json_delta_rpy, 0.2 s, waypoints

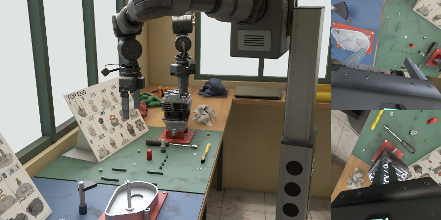R 381 20 1040, 0 -1 -100, 46 89 0, 13. L 387 456 1068, 0 0 -100, 21 -98 0, 110. Base. Camera -261 1545 1435, 41 -87 -28, -90 -43 -1

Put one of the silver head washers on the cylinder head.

{"right": {"position": {"x": 1.2, "y": -1.4, "z": 13.9}, "grip": 0.06}, "left": {"position": {"x": -0.1, "y": -0.1, "z": 0.1}}}
